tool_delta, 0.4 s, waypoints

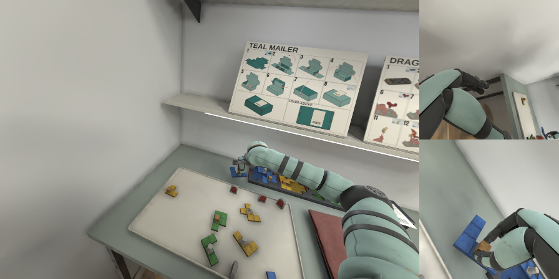R 202 451 516, 0 100 -2, 2 2 100, 4, tips 13 28 104, 14 52 105, 5 38 53. L -278 411 -208, 60 -15 78, 65 -47 -59, 81, tips 13 10 103, 18 -89 104, 3 -90 105. Base. Head -33 18. Camera 526, 6 49 87, 99 -12 0

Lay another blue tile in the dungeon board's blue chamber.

R399551500500499529496t501510497i501491497m500500500 L500500500500500500500 B500500500
